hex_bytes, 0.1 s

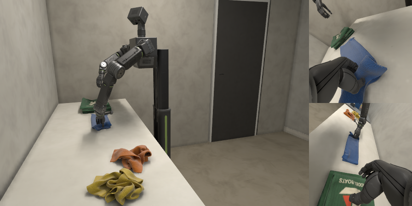R -511 330 2065, 3 99 13, -20 14 -97, 52, tips 12 7 104, 18 72 105, 3 72 105, -11 72 103, -23 74 92. L -399 556 1530, 0 100 1, 29 1 -96, 5, tips 14 -37 100, 18 -54 104, 4 -55 104, -10 -54 103, -23 -54 92. Base. Camera 1372, 0 24 97, 100 2 0

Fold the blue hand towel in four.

8008008008008008005818008008008008008008008008008008008008008008008057EF806800800800FFF8008008008008128038008008007FF810803800800800800800800
